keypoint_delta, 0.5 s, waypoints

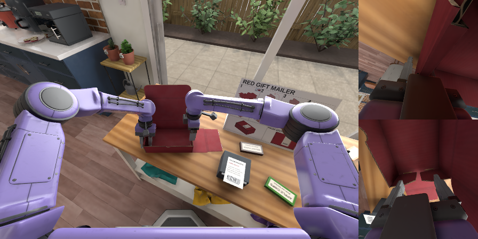R 63 557 393, 0 100 0, -2 0 100, 79. L -175 623 348, -9 92 -39, 99 11 1, 30. Base. Head 0 50. Camera 646, 0 76 65, 100 0 0

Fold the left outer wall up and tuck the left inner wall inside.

R572478478436501508573499495 L493502503522489482521499483 B500500500 E501500
